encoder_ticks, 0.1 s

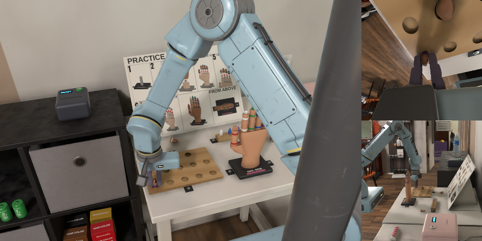R joints -23 40 18 116 -35 32 64, 427 270 27, 0 0 -100, -19 -98 0, 13. Torso joints 472. Base. Camera -216 359 608, 83 -23 -51, -28 -96 -3
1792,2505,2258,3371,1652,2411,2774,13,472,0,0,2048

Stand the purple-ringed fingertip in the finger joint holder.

1803,2483,2270,3372,1661,2435,2759,8,472,0,0,2048
